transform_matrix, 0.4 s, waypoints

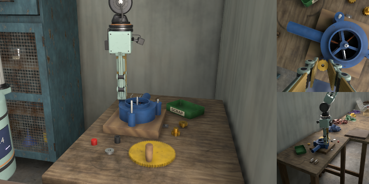R 598 172 110, 0 0 -100, 20 -98 0, 28. Base. Camera 877 -734 407, -22 93 -30, 97 23 1
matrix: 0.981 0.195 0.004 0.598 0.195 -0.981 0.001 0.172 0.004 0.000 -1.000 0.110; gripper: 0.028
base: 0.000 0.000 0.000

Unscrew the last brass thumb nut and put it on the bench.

matrix: 0.661 0.751 -0.004 0.597 0.751 -0.661 0.000 0.171 -0.003 -0.003 -1.000 0.110; gripper: 0.000
